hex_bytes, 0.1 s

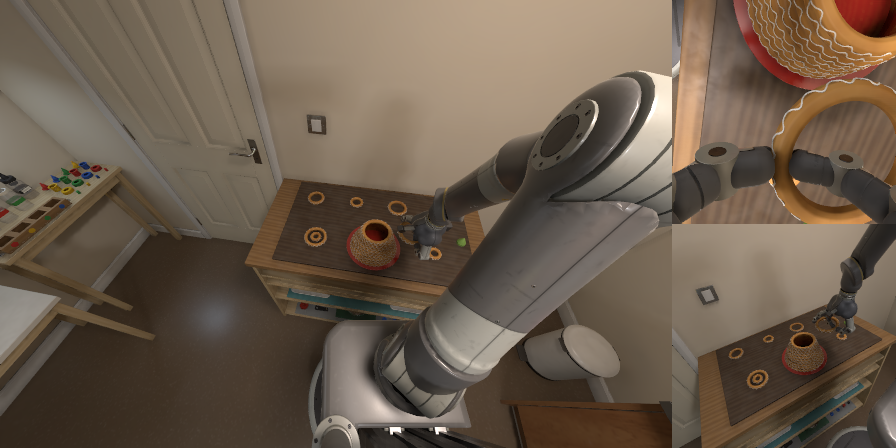R 295 700 448, 0 98 20, -1 -20 98, 7, tips 0 -18 157, 30 101 174, 0 13 159, -30 102 173. Base. Camera 872, 0 79 61, 100 0 0

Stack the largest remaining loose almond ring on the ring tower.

8FB84D7F2800800800FFF800800800800800800800800800800800800800800800
